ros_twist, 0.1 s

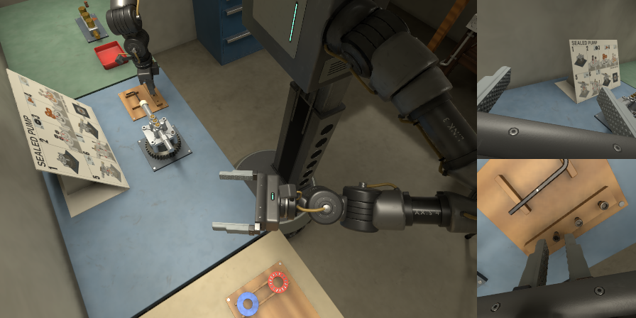R 444 -325 57, 0 0 -100, -33 -94 0, 22. L 457 332 304, 84 -54 -7, -55 -84 -5, 110. Base. Camera 553 571 868, -26 -47 -84, -88 48 1

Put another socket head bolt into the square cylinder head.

right_twist: {linear: {x: 0.003, y: -0.004, z: -0.021}, angular: {x: 0.00, y: 0.00, z: 0.00}}
right_gripper: {position: 0.022}
left_twist: {linear: {x: 0.000, y: 0.000, z: 0.000}, angular: {x: 0.00, y: 0.00, z: 0.00}}
left_gripper: {position: 0.110}
cmd_vel: {linear: {x: 0.000, y: 0.000}, angular: {z: 0.00}}
